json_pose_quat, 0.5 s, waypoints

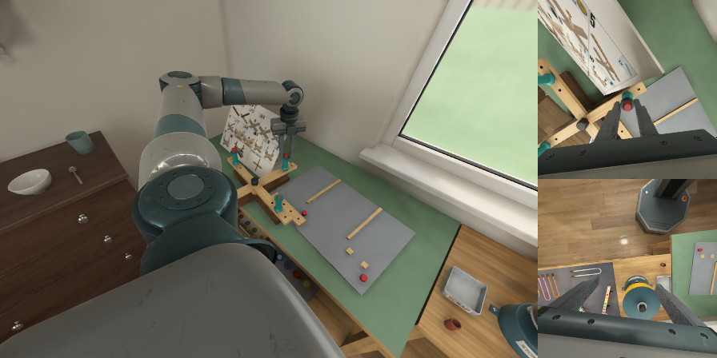R 604 -303 391, 0 0 -100, 0 100 0, 128. L 473 632 159, 0 0 -100, 96 -28 0, 32. Base. Head 62 45. Camera 93 73 691, 33 62 -71, 88 -47 0
{"right": {"position": [0.604, -0.303, 0.391], "rotation": [0.001, 0.000, -1.000, 0.000], "gripper": 0.128}, "left": {"position": [0.473, 0.632, 0.159], "rotation": [0.000, 0.800, 0.600, 0.000], "gripper": 0.032}, "base": [0.000, 0.000, 0.000], "head": [1.081, 0.791]}

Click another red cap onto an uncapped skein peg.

{"right": {"position": [0.604, -0.302, 0.391], "rotation": [0.000, 0.000, -1.000, 0.000]}, "left": {"position": [0.474, 0.624, 0.196], "rotation": [0.000, 0.800, 0.600, -0.001]}}
